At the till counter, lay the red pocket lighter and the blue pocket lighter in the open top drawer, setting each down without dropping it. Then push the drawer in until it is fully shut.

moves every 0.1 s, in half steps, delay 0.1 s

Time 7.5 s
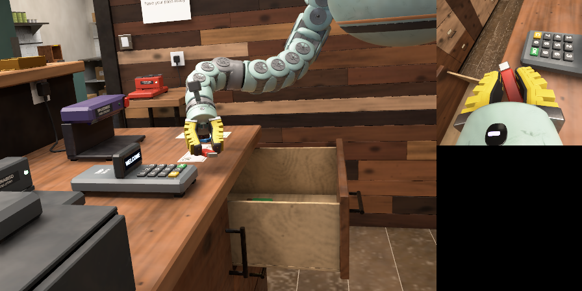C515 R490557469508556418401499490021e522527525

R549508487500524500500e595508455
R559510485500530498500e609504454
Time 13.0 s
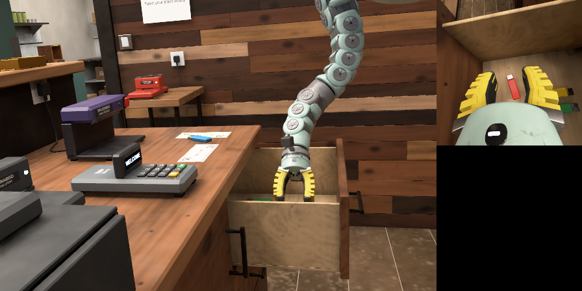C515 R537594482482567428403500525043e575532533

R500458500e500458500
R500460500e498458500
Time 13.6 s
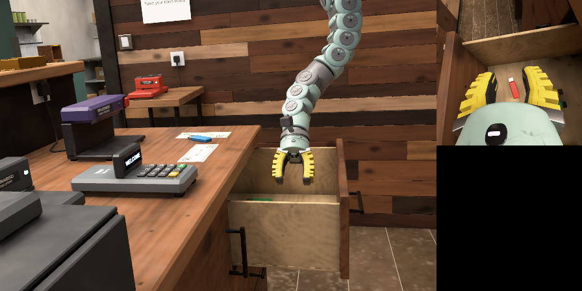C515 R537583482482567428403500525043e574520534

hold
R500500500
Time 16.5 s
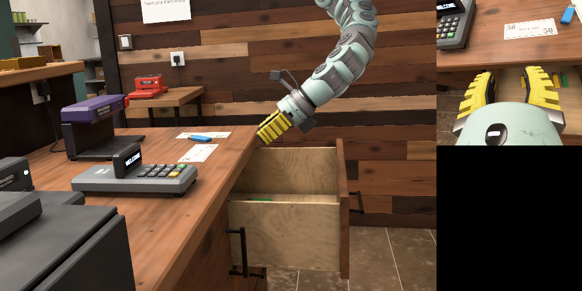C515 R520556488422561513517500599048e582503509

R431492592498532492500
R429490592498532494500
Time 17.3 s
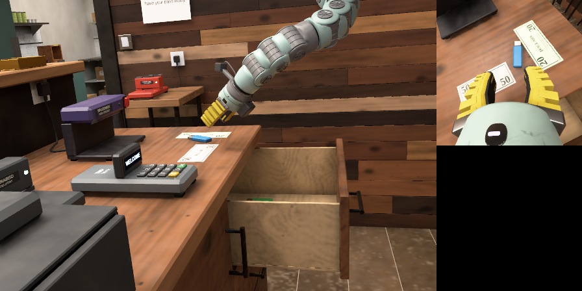C515 R492552525442570542558500581048e560500511

R472496542498514496500
R485498519498508498500
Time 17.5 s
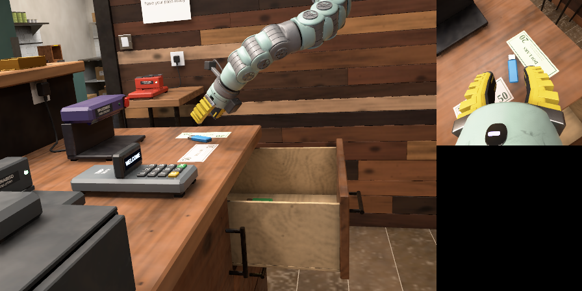C515 R487551533447571546565500576048e553500513

hold
hold
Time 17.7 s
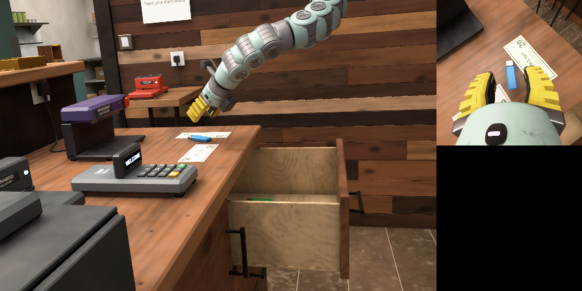C515 R485551536449572547568500574048e550500514

hold
hold
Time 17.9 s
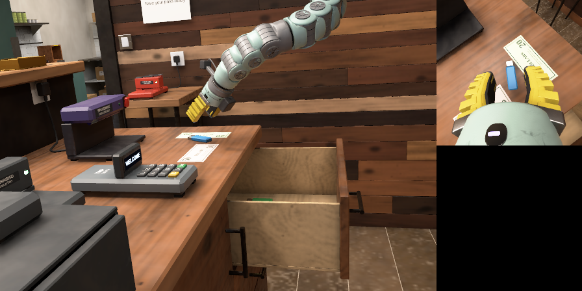C515 R485551536449572547568500574048e550500514

R496514504500498500489
R490530507
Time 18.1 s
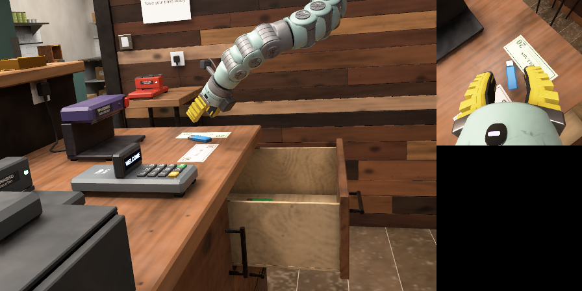C515 R485551535449572547568500574048e550500514

R483546515
R481554517500498502500
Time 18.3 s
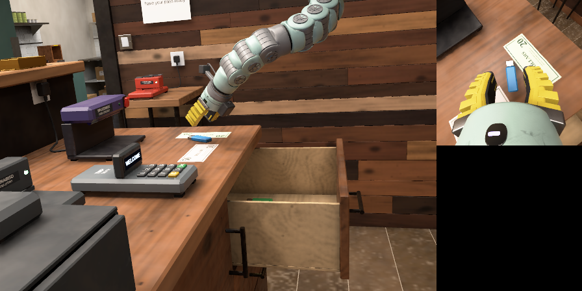C515 R484555536449572547567500574043e549502516

R485552515
R489540511
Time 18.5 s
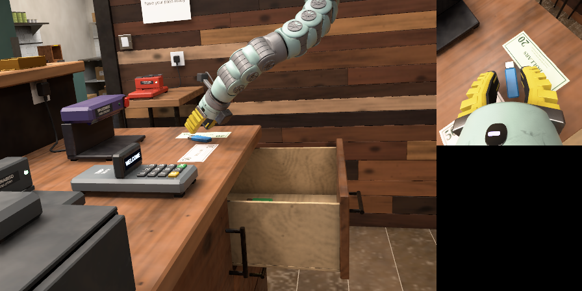C515 R482561538448571547567500574038e546505519

R496526504
R498518502
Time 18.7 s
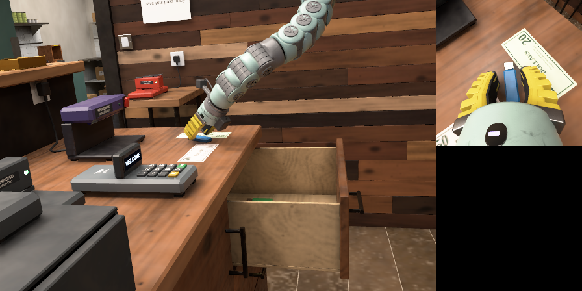C515 R481565539448571547567500574038e544507522

hold
hold
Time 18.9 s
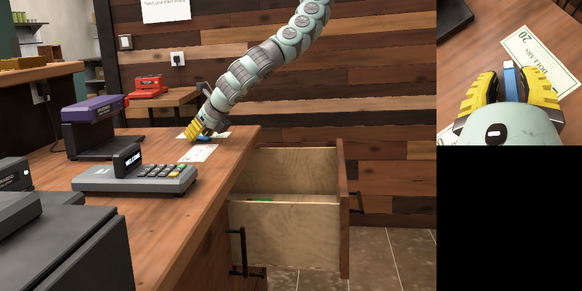C515 R481566539448571547567500575038e543508523

hold
R500500502500500498461
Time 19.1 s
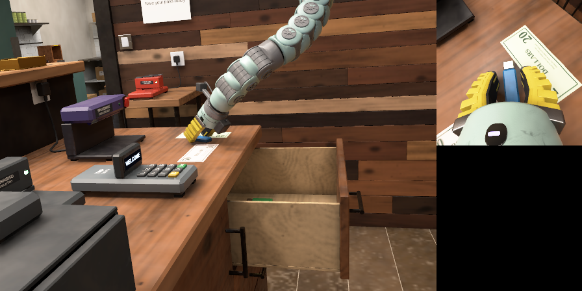C515 R481566539448571546567500575038e542508523

hold
hold
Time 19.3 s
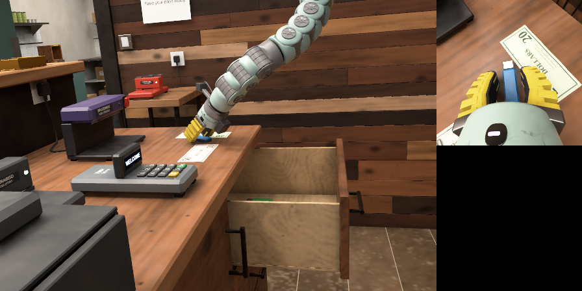C515 R481566540448572547567500575038e542508523

hold
hold
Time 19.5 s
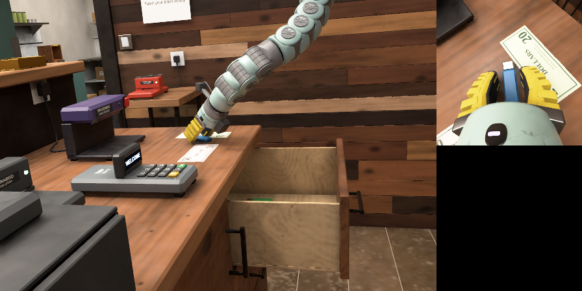C515 R481566540448572547567500575034e542508523

hold
hold
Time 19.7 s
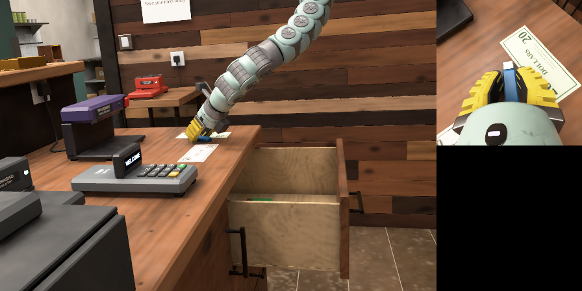C515 R481566540448572547567500575023e542508523

hold
hold
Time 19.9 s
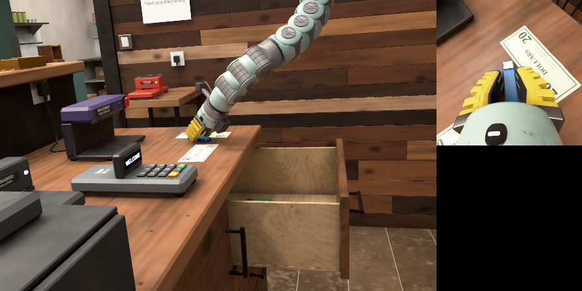C515 R481566539448572547567500575021e542508523

hold
hold
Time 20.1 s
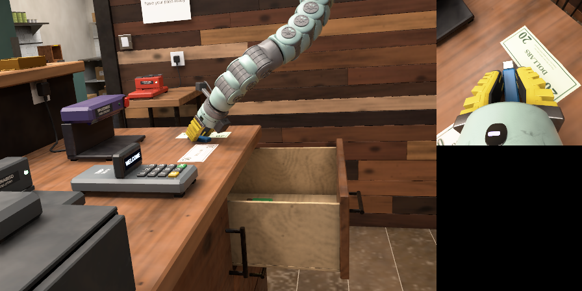C515 R481566539448572547567500575020e542508523

R500492500
R500478500
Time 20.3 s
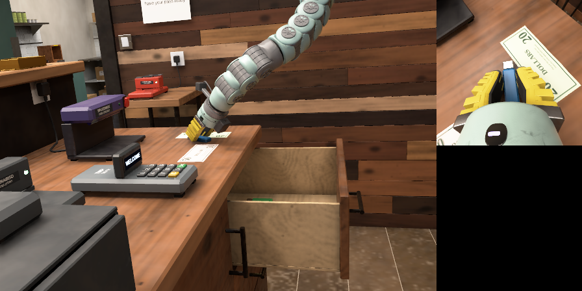C515 R481566539448572547567500575020e542508523

R502460500
R512452499
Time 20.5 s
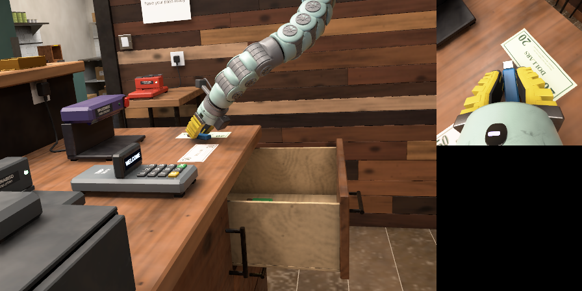C515 R480563539448572546567500575019e543507522

R542464494502506502500
R573480490502510502500
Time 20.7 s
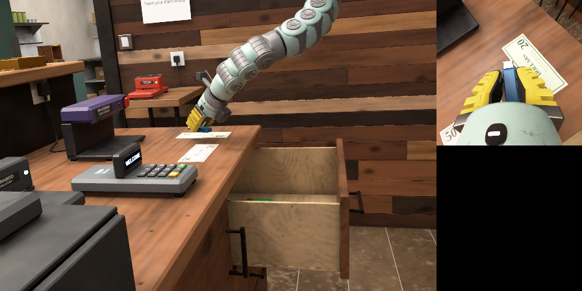C515 R482558539448572546567500574019e546504519

R599494486504512502500
R607498486504514504500
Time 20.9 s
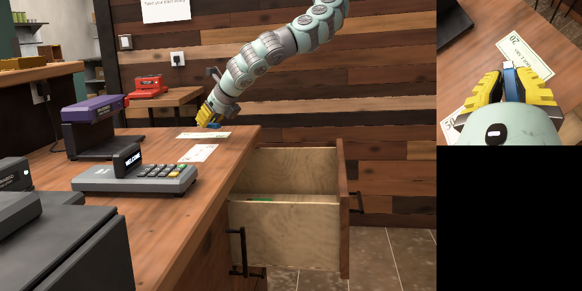C515 R491556538450572548570501572019e552502516

R611502482504516504500e595500489
R611504484504518502500e588500497
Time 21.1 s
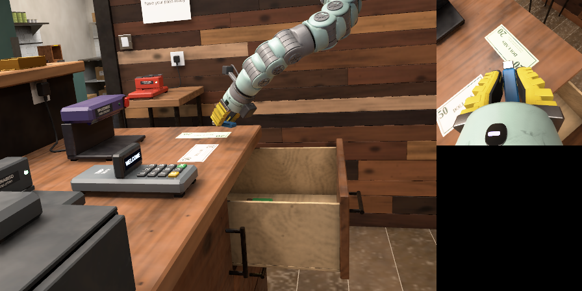C515 R502556537451570551573501568019e562502513

R605516492502520500500
R598532504498526498500
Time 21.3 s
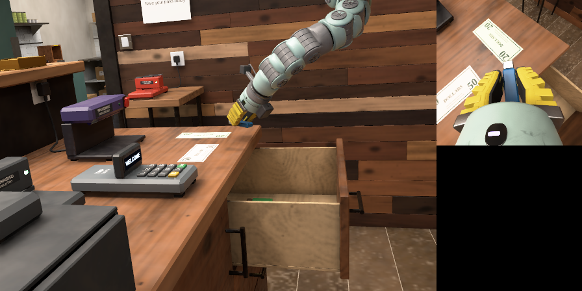C515 R513556535454569555577501564019e571501513

R593552515494532496500
R587562523492534496500
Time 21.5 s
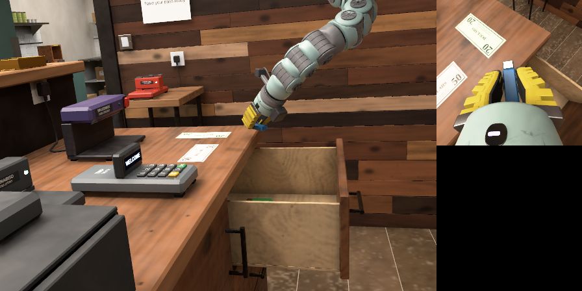C515 R523560536460570558582500557019e577502513

R585568527490536495500
R583566527490536495500
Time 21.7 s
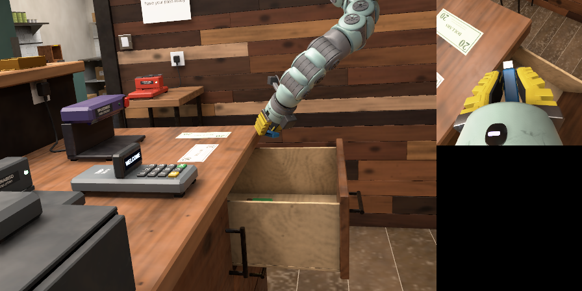C515 R532567539468572561589501546019e580504514

R569554522490530495500
R549540515492522496500
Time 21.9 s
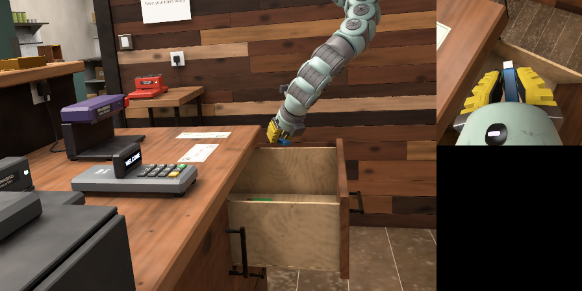C515 R540573541477575562594501534019e581506515

R526522505
hold
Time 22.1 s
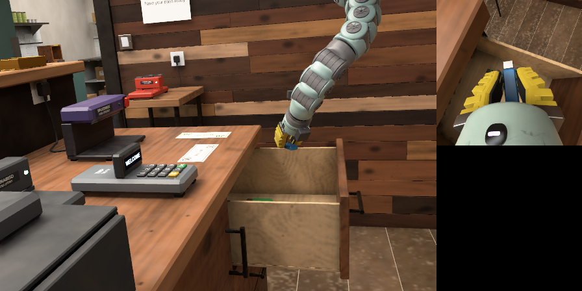C515 R545577543482576562596500528019e582508516

hold
R500498500
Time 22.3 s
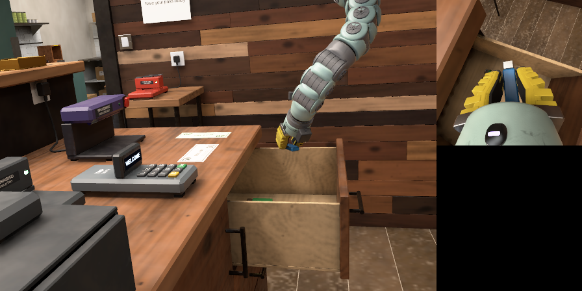C515 R545577543482577562596500528019e582508516

R502500500
R500508500e502512506
R500524500e502526506
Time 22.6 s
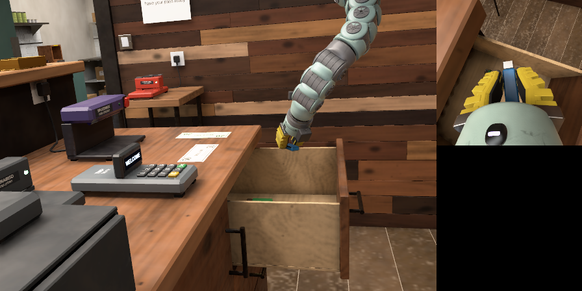C515 R545577543482577562596500528019e582508516

R498538500e500540502
R500552498e498548500
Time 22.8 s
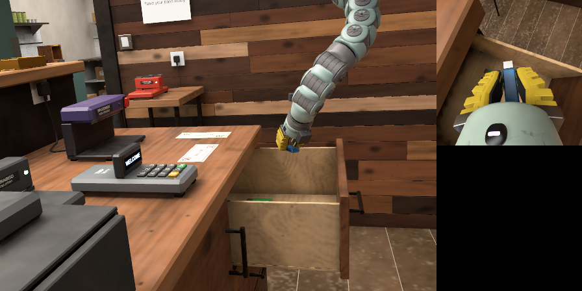C515 R545579543482577562596500528019e582510517

R500558500e496554502
R500554500e498550502
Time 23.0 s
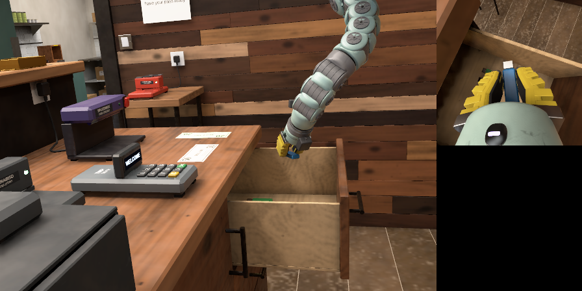C515 R545585543482577562596500528019e582515517

R500546502e500546500
R500542500e500544500
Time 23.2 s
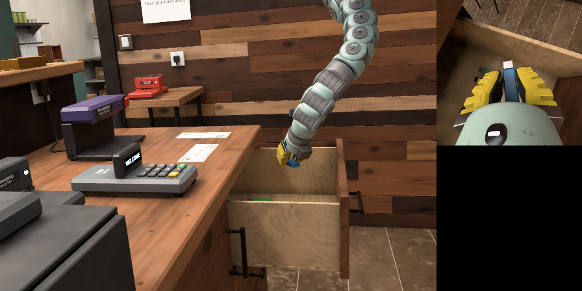C515 R545591543482577562596500528019e582521517

R500542500e500544500
R500542500e500544500
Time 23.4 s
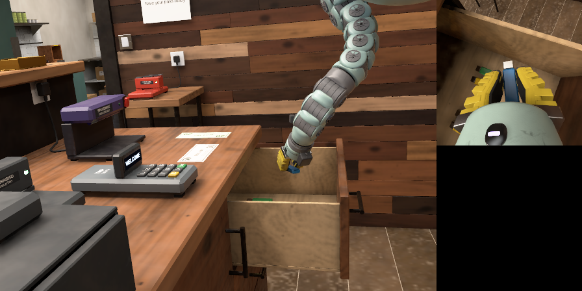C515 R545595543482577562596500528019e582525517

R500536500e502540498
R500522500e506528496
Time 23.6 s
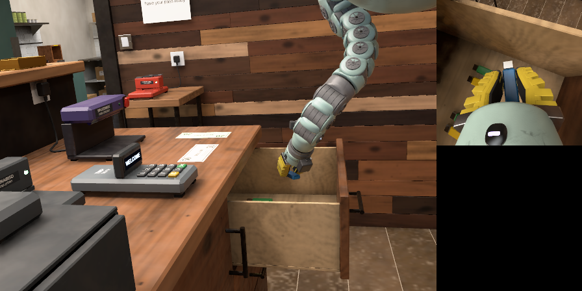C515 R545599543482577562596500528019e582530517

hold
R500502500
